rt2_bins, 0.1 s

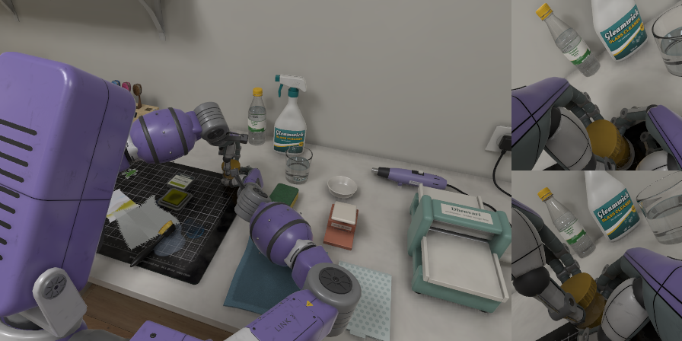R 736 -13 30, 37 83 -42, 90 -43 -4, 42, tips 15 15 124, 23 70 125, 6 72 125, -10 43 56. L 735 -8 74, 0 1 -100, -99 -11 0, 45, tips 15 -16 124, 24 -77 125, 6 -76 125, -10 -40 61. Camera 5 -328 654, 76 25 -60, 33 -94 2

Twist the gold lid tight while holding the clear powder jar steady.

0 128 128 128 128 128 128 184 128 128 128 128 128 128 128 128 128 128 128 128 128 128 127 128 128 103 174 128 128 128 128 128 128 128 128 128 128 128 128
